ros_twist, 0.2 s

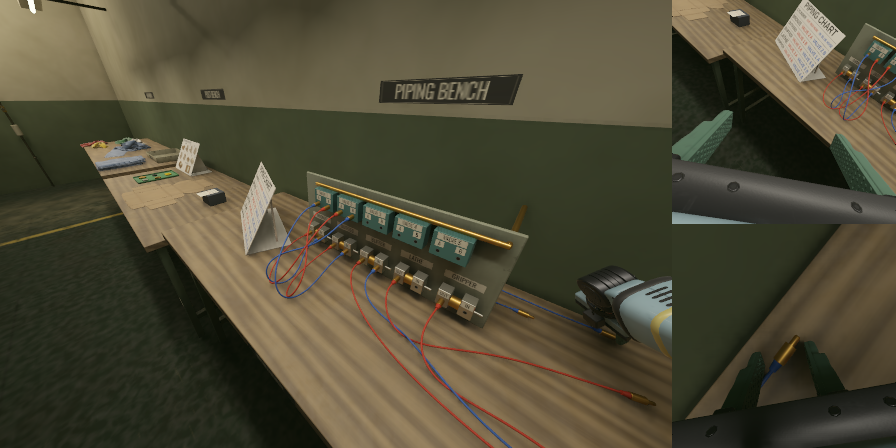R 540 -709 878, 7 -57 -82, -99 -11 -1, 46. L 360 516 1251, 83 -9 -55, -11 -99 0, 110. Base. Camera 169 0 1405, 87 0 -49, 0 -100 0

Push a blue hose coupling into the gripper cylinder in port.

right_twist: {linear: {x: -0.002, y: 0.001, z: -0.042}, angular: {x: 0.00, y: 0.00, z: 0.00}}
right_gripper: {position: 0.046}
left_twist: {linear: {x: 0.000, y: 0.000, z: 0.000}, angular: {x: 0.00, y: 0.00, z: 0.00}}
left_gripper: {position: 0.110}
cmd_vel: {linear: {x: 0.000, y: 0.000}, angular: {z: 0.00}}
